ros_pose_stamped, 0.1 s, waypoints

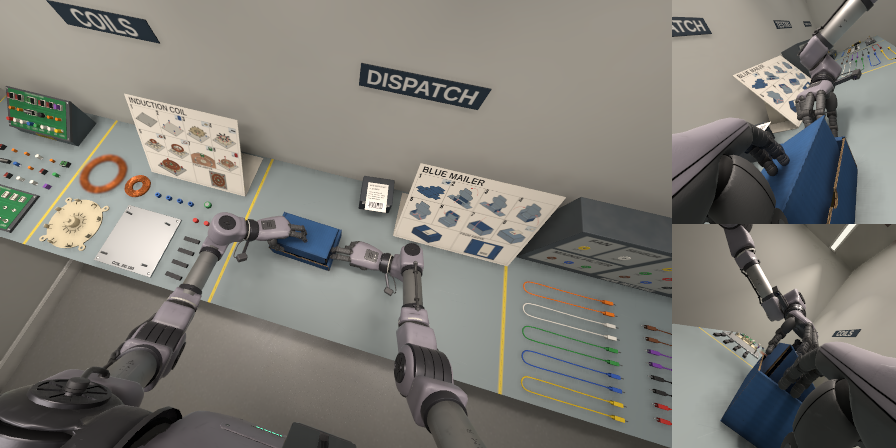R 420 50 919, 3 62 -78, 2 78 62, 73, tips 15 3 125, 24 91 125, 5 91 125, -11 40 66, -27 38 60. L 412 225 971, 1 -34 -94, -58 76 -29, 69, tips 17 -5 125, 24 -90 125, 5 -88 125, -11 -40 64, -27 -38 58. Base. Camera 214 16 1786, 35 10 -93, 28 -96 0
right_pose: {position: {x: 0.4200, y: 0.0504, z: 0.9191}, orientation: {x: 0.013, y: 0.944, z: 0.331, w: 0.011}}
right_gripper: {position: 0.0731}
right_thumb: {thumb_x: 0.0150, thumb_y: 0.0027, thumb_z: 0.1248}
right_index: {index_x: 0.0245, index_y: 0.0906, index_z: 0.1254}
right_middle: {middle_x: 0.0050, middle_y: 0.0911, middle_z: 0.1251}
right_ring: {ring_x: -0.0113, ring_y: 0.0398, ring_z: 0.0664}
right_little: {little_x: -0.0270, little_y: 0.0375, little_z: 0.0598}
left_pose: {position: {x: 0.4124, y: 0.2253, z: 0.9711}, orientation: {x: 0.300, y: -0.938, z: 0.169, w: 0.046}}
left_gripper: {position: 0.0692}
left_thumb: {thumb_x: 0.0165, thumb_y: -0.0046, thumb_z: 0.1246}
left_index: {index_x: 0.0244, index_y: -0.0897, index_z: 0.1250}
left_middle: {middle_x: 0.0050, middle_y: -0.0878, middle_z: 0.1246}
left_ring: {ring_x: -0.0114, ring_y: -0.0402, ring_z: 0.0636}
left_little: {little_x: -0.0271, little_y: -0.0376, little_z: 0.0575}
base: {forward: 0.0000, left: 0.0000, turn_left: 0.000}

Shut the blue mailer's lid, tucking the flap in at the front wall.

right_pose: {position: {x: 0.4166, y: 0.0465, z: 0.9069}, orientation: {x: 0.020, y: 0.951, z: 0.309, w: 0.004}}
right_gripper: {position: 0.0581}
right_thumb: {thumb_x: 0.0150, thumb_y: 0.0027, thumb_z: 0.1241}
right_index: {index_x: 0.0244, index_y: 0.0903, index_z: 0.1255}
right_middle: {middle_x: 0.0050, middle_y: 0.0633, middle_z: 0.1211}
right_ring: {ring_x: -0.0113, ring_y: 0.0403, ring_z: 0.0664}
right_little: {little_x: -0.0270, little_y: 0.0375, little_z: 0.0600}
left_pose: {position: {x: 0.4111, y: 0.2253, z: 0.9676}, orientation: {x: 0.298, y: -0.939, z: 0.167, w: 0.044}}
left_gripper: {position: 0.0542}
left_thumb: {thumb_x: 0.0157, thumb_y: -0.0086, thumb_z: 0.1247}
left_index: {index_x: 0.0245, index_y: -0.0851, index_z: 0.1250}
left_middle: {middle_x: 0.0050, middle_y: -0.0852, middle_z: 0.1250}
left_ring: {ring_x: -0.0114, ring_y: -0.0402, ring_z: 0.0606}
left_little: {little_x: -0.0271, little_y: -0.0386, little_z: 0.0543}
base: {forward: 0.0004, left: 0.0004, turn_left: 0.000}
